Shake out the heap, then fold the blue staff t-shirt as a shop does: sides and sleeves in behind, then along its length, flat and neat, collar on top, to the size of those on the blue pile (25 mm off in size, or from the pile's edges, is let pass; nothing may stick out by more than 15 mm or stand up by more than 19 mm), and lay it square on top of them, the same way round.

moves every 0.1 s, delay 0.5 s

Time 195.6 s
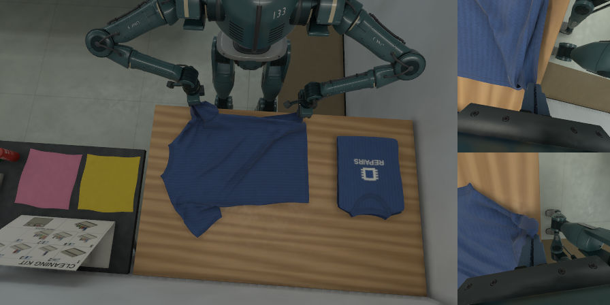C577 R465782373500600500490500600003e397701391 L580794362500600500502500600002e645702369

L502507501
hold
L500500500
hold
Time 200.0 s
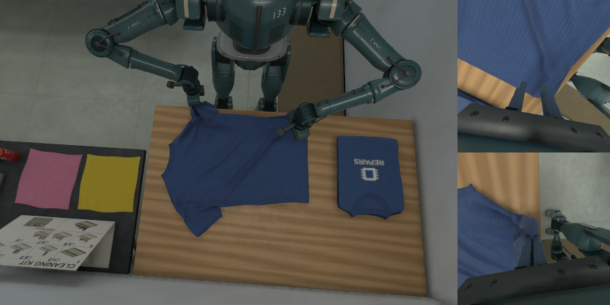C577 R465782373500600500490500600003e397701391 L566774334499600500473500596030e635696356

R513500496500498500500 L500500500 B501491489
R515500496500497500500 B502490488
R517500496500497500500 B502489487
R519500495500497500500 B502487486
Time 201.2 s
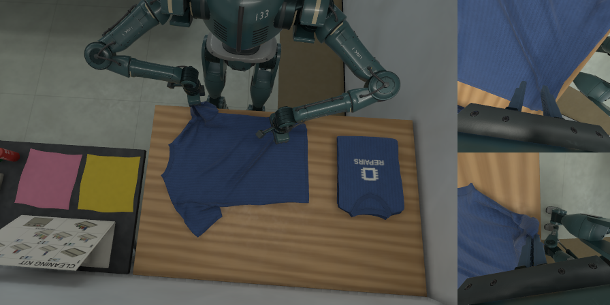C577 R465782373500600500490500599003e394707382 L548773330499600500481500598030e617696346

R524499494500496500500 B502484481
R524500494500496500500 B502484481
R523500495500496500500 B502484482
R522500495500497500500 B502485483
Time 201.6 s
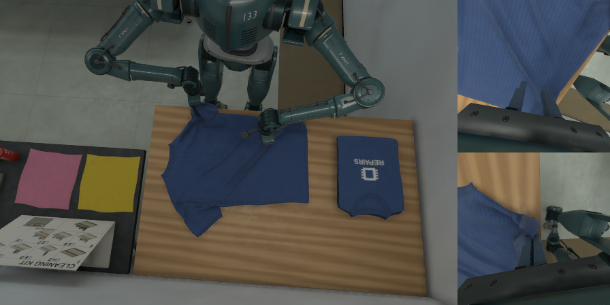C577 R465782373500600500489500599003e393710378 L534773328499600500487500599030e605696340

R520500495500497499500 B502486484
R519500495500497500500 B502488485
R518500495500497500500 B502488486
R516500496500497500500 B501489487
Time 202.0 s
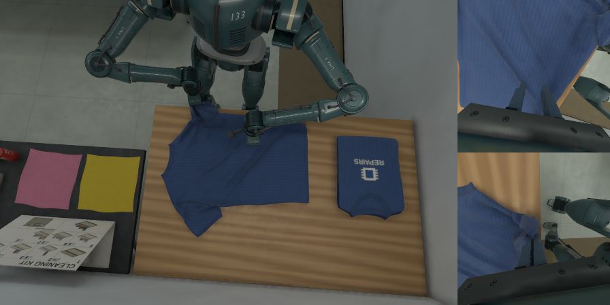C577 R465782373500600500489500599003e392712377 L523774328499600500492500600030e592696336

R514500497 B501490488
R512499497500498500500 B501492490
R510499497500498500500 B501494492
R508500498 B501495494
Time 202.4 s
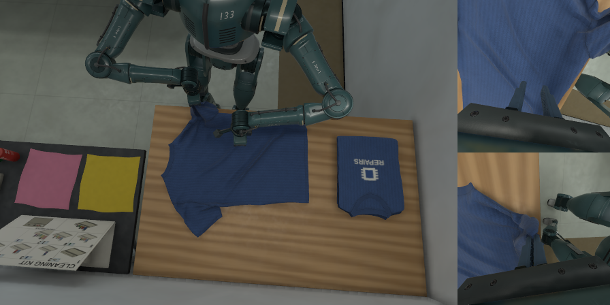C577 R465782373500600500490500599003e392714377 L511774328499600500497500600030e582696332

R506500499500499500500 B501496496
R503500499 B500498498
hold
R501500500
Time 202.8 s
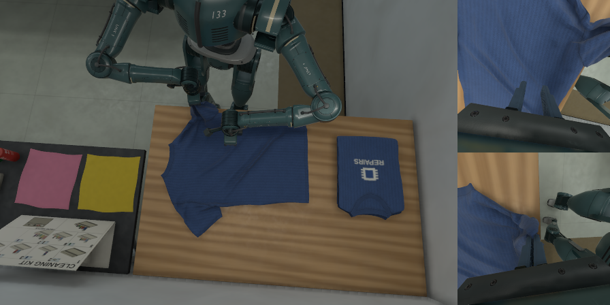C577 R465782373500600500490500599003e391715378 L502773328500600500501500600030e574696330

hold
hold
hold
hold
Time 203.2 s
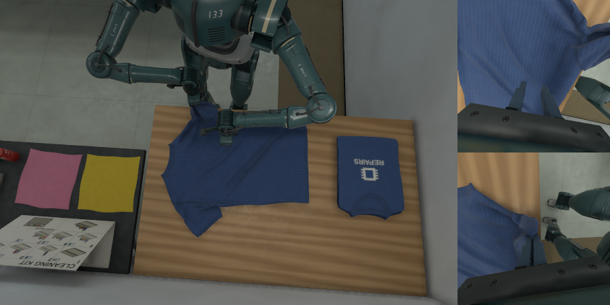C577 R465782373500600501490499599003e391715378 L499773328500600500503500600030e571696329

hold
hold
R500499500e500501499 L500499500e501501500
Re500503499 Le501503500
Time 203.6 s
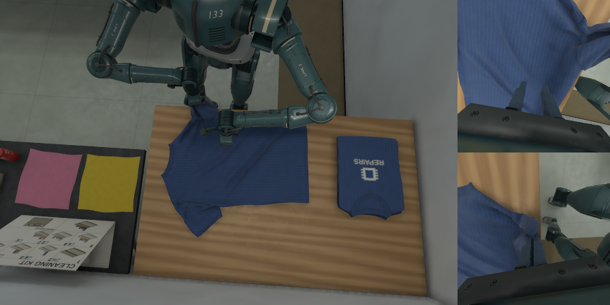C577 R466782373500600500490499599003e392715378 L499774328499600500503500600030e571696329

Re499504499 Le502505500
Re499505498 Le502506500
R500499500e499506497 Le502507500
Re499507497 Le502509501
Re499508498 Le502510501
Re499509498 Le502510501
Re499509497 Le502510501
